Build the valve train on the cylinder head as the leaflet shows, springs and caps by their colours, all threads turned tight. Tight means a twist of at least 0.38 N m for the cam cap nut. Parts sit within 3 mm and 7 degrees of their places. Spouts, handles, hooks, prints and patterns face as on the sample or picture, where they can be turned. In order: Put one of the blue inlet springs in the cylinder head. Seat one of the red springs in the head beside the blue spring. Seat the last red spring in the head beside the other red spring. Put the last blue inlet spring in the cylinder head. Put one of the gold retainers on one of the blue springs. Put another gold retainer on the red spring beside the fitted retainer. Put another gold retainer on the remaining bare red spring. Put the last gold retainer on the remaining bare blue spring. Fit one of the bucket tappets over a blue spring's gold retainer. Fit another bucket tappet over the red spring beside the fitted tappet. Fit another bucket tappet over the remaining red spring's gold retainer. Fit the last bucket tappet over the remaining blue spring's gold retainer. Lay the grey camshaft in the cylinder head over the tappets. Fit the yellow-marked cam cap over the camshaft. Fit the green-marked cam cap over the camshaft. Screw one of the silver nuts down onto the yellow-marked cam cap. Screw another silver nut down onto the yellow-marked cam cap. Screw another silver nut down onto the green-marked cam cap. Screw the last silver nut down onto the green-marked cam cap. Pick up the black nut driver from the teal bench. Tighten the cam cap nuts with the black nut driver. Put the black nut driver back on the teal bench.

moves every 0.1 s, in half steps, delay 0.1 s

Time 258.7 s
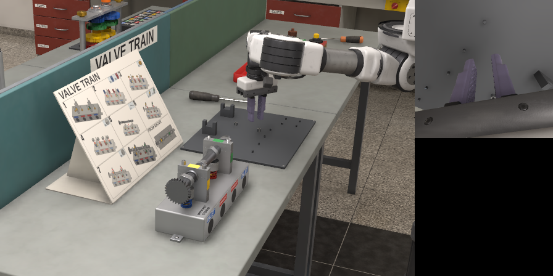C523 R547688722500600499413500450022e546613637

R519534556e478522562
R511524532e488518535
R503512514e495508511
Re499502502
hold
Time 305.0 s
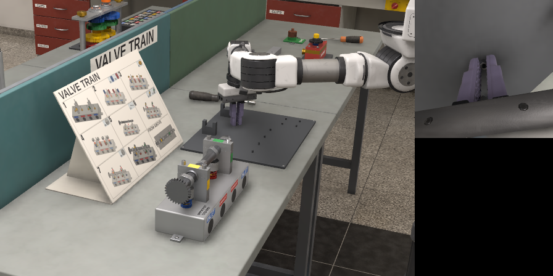C523 R533700745500600500407500463010e540630656

R497466470500498500500
R496462446500494500500
R491458424500482500500e516474421
R488460413500472500500e522470415
R490466417501466498500e524478423
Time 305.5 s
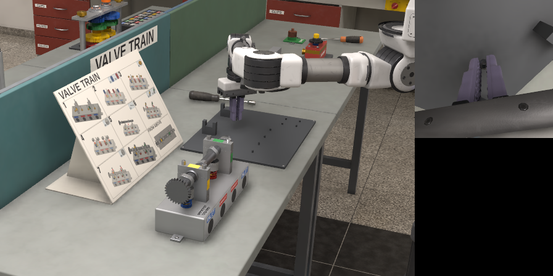C523 R532692735499600500410499457010e542626646

R492472429499462497500e523482436
R494478437498460499500
R494480442498460499500
R494480442500462500500
R494480442500462500500
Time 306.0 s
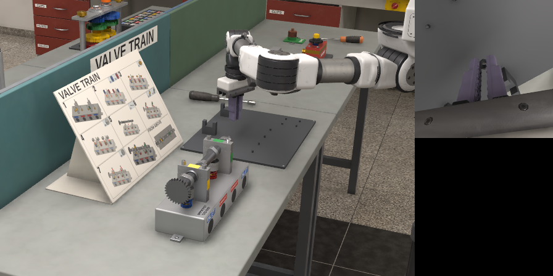C523 R530685716500600500429500430010e548621628

R495480443500462500500e528482454
R494480445498460499500e529480452
R494482442498460499500e531486453
R494482442500462500500e534488453
R494482442500462500500e536488454
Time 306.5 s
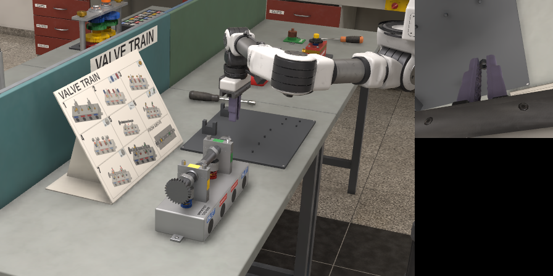C523 R528680701500600500457500410010e556617616

R492482444500462500500e535486458
R492482444498460499500e535484463
R494482442498460499500e536484464
R494482442500462500500e539486463
R494482442500462500500
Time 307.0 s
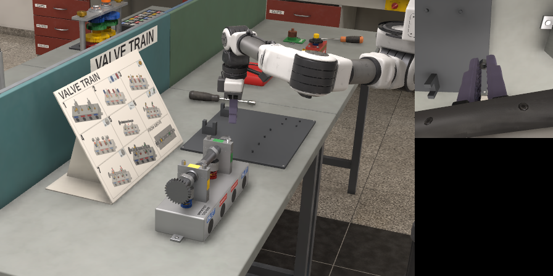C523 R527675686500600500491500400010e565614605

R494482442500462500500
R494482442498460499500
R494484442498460499500
R492484444500462500500e537488474
R494484442500462500500e539484475
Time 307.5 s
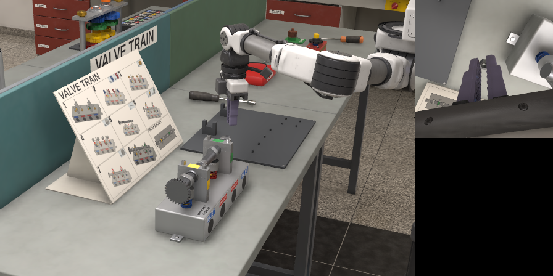C523 R525671671500600499526499404010e575611596

R494482442500462500500e541482476
R494482442500460500500
R493482439500460500500
R493480432498462499500
R492478422498464499500
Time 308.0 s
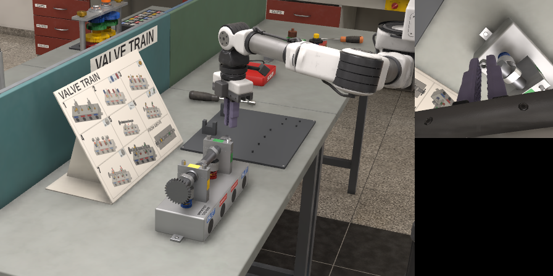C523 R524666656500600500558500419010e585608590

R491476415500472500500e548488480
R490476414500480500500e548490480
R492482434500490500500e534494486
R495490459
R498496480
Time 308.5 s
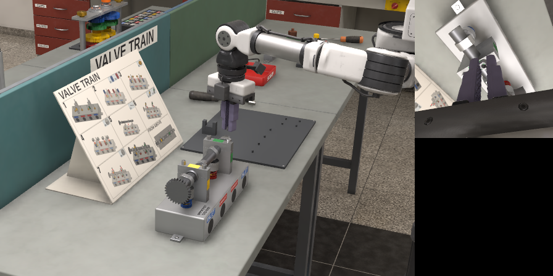C523 R522660636500600500575500433010e596606585

hold
hold
hold
R499510502
R501522503
R502526501
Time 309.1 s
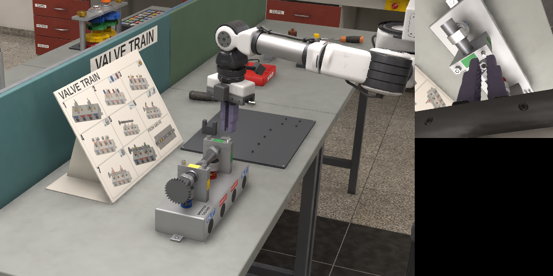C523 R521661633500600500575500433010e597607584

R500522500
R500518500
R500516500
R500510500
hold
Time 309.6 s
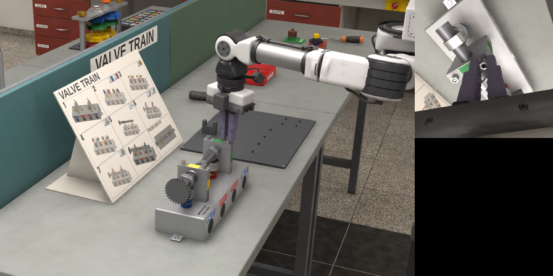C523 R521666633500600500575500433010e597609584

hold
R500500500500520500500
R500500500500546500500e501504498
R500500500500576500500
R500500500500596500500e498520496
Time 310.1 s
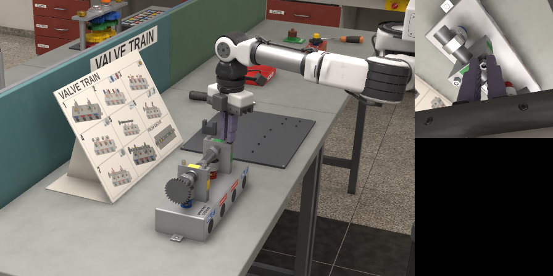C523 R521666633500600500564500423009e597610584

R500500500501606503500
R500500500501610503500e499518497
R500500500500610500500
R500500500500610500500e496516500
R499500502501610503500
